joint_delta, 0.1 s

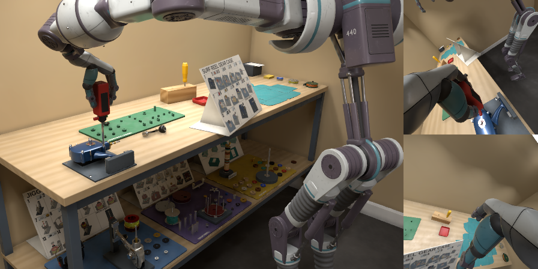R joints 119 21 -62 112 70 -114 81, 597 66 567, 0 0 -100, 100 0 0, 119, tips 21 -14 152, 30 130 154, 6 130 155. L joints 90 116 -88 92 136 -77 -101, 280 755 223, -1 0 -100, -41 91 1, 36, tips 21 -29 153, 30 -85 154, 6 -86 154. Torso joints 498. Base. Camera -923 989 584, 83 -42 -37, -44 -90 3

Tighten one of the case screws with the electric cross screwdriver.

R501498500498500500500500t500500500 L501498495497500500492485t503466490i500522494m500513496 B500500500
